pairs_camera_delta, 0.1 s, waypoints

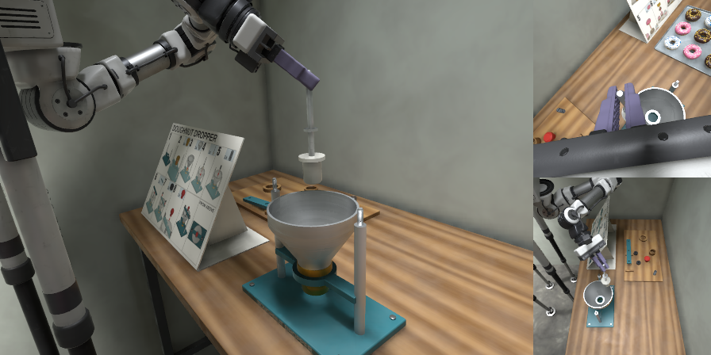R 67 -151 518, 79 60 8, -14 31 -94, 9. Base. Camera 399, -8 -95 -31

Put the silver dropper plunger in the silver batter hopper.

position x=-2 y=+89 z=-21 rotation rx=+0.1 ry=+2.0 rz=+0.6 grip=-8 | base forward=+1 left=+1 turn_left=+0.0
